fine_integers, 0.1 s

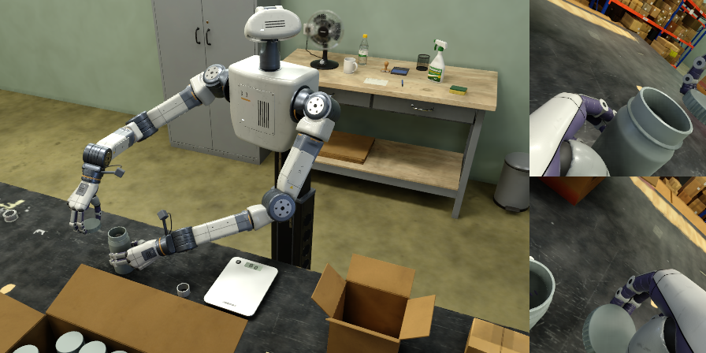R 682 -257 1108, 0 0 -100, 98 20 0, 54, tips 15 13 124, 24 82 125, 6 82 125, -10 42 56, -22 42 52. L 654 -151 1028, 4 -92 -39, -100 -4 0, 58, tips 15 -12 124, 23 -85 125, 6 -85 125, -10 -43 56, -22 -42 51. Base. Camera 1301 930 2036, -67 -52 -53, -60 80 -1
68245,-25669,110831,19897,24291,-19,5422,1519,1301,12444,2412,8235,12524,613,8212,12520,-1026,4158,5646,-2177,4152,5160,65385,-15094,102758,15304,-14678,10164,5779,1531,-1213,12429,2349,-8474,12542,610,-8509,12525,-995,-4260,5593,-2182,-4184,5052,0,0,0

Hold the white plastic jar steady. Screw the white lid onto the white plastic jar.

69049,-22493,114531,17703,25932,-17,3924,1806,4804,11543,2204,6436,12250,607,6300,12025,-1013,4349,5554,-2108,4068,5225,65367,-15094,102745,15305,-14682,10158,4290,1807,-4704,11553,2282,-6608,12352,630,-6647,12139,-1043,-4209,5663,-2144,-4188,5035,1,5,-1
